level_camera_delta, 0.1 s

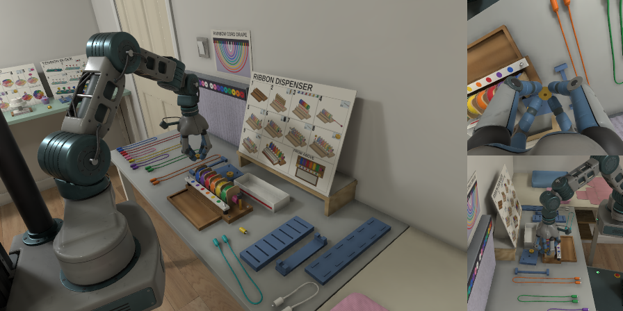R -180 501 990, 0 100 1, 54 -1 84, 22, tips 0 -21 156, 21 0 157, 0 20 157, -20 0 157. Base. Camera 605, -4 46 89, 100 9 0

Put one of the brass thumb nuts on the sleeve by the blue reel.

R472494458500530501485t500502499i496500498m500497498r503500498 B500500500
